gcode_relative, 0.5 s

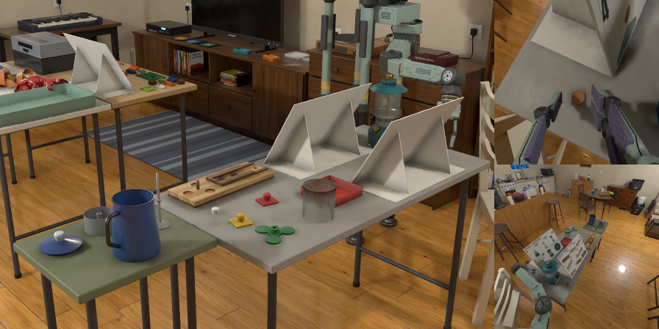R 761 -520 53, 16 -37 -91, -92 -40 0, 46. Base. Camera 1982 -2734 920, -67 65 -37, 70 72 0

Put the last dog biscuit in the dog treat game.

G91 G1 X-0.6 Y-4.0 Z-10.6 A0.1 B0.2 C0.0 S46.0
